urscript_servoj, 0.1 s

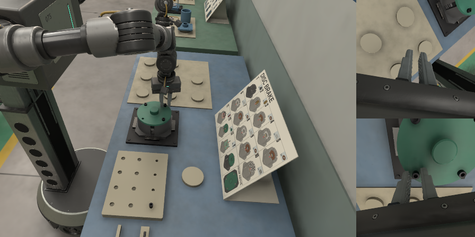R joints 104 -1 -120 92 -59 13 78, 504 -21 98, 0 1 -100, -96 -27 0, 19. L joints 104 54 -104 123 -58 13 119, 451 228 186, 2 -44 -90, -69 -66 31, 12. Torso joints 786. Base. Camera 583 -790 769, -2 72 -70, 99 9 6
servoj([1.8152, -0.0198, -2.0978, 1.6093, -1.0256, 0.2236, 1.3538]) # right
rq_move(210) # right
servoj([1.8115, 0.9415, -1.8091, 2.1447, -1.0207, 0.2303, 2.0807]) # left
rq_move(227) # left
set_torso([0.786])
set_base([0.000, 0.000, 0.0000])

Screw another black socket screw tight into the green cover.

servoj([1.8632, -0.0490, -2.1789, 1.6270, -0.9355, 0.2540, 0.8467]) # right
rq_move(209) # right
servoj([1.8125, 0.9416, -1.8087, 2.1447, -1.0213, 0.2314, 2.0809]) # left
set_base([0.000, 0.000, -0.0001])
